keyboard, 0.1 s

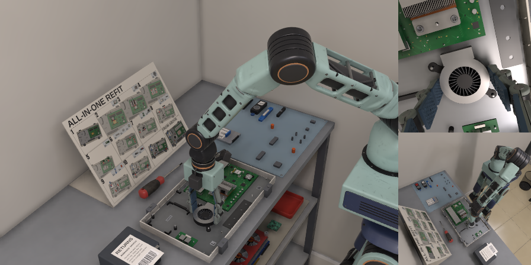R -15 1045 1015, 0 100 0, 82 0 -57, 71. Base. Camera 1077, -2 60 80, 100 3 0

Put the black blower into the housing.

> f1 z10
